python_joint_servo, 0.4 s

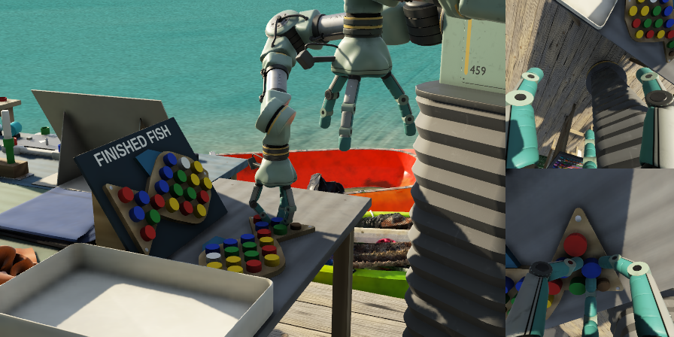R joints 69 76 -111 117 -135 67 62, 314 -407 28, 0 0 -100, -87 49 0, 29, tips 0 -20 145, 20 12 145, -19 13 146. L joints 100 13 -86 97 -119 117 -44, 453 -8 340, 0 0 -100, 0 -100 0, 142, tips 0 82 147, 71 -41 147, -71 -41 147. Torso joints 476. Base. Camera 1198 738 601, -56 -78 -30, -81 58 -1
right.servo_j([1.199, 1.320, -1.932, 2.047, -2.364, 1.167, 1.077])
right.gripper.move(0.029)
right.move_thumb(0.000, -0.020, 0.145)
right.move_index(0.020, 0.012, 0.145)
right.move_middle(-0.019, 0.013, 0.146)
left.servo_j([1.748, 0.221, -1.496, 1.699, -2.070, 2.041, -0.762])
left.gripper.move(0.142)
left.move_thumb(0.000, 0.082, 0.147)
left.move_index(0.071, -0.041, 0.147)
left.move_middle(-0.071, -0.041, 0.147)
torso.move(0.476)
base.move(0.000, 0.000, 0.000)

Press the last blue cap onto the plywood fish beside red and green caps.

right.servo_j([1.250, 1.388, -1.904, 2.080, -2.321, 1.229, 1.017])
right.gripper.move(0.044)
right.move_thumb(0.000, -0.029, 0.146)
right.move_index(0.026, 0.015, 0.145)
right.move_middle(-0.026, 0.015, 0.146)
left.servo_j([1.748, 0.223, -1.495, 1.702, -2.070, 2.041, -0.760])
